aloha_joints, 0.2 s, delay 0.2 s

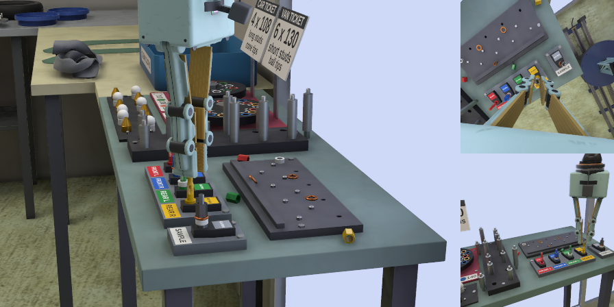R joints 35 31 113 0 36 -85, 590 -392 891, 0 0 -100, -77 64 0, 15. Torso joints 18. Camera -410 -229 1208, 93 -20 -29, -21 -98 0
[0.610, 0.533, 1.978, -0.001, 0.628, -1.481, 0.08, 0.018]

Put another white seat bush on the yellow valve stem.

[0.610, 0.544, 1.984, 0.000, 0.610, -1.482, 0.07, 0.018]
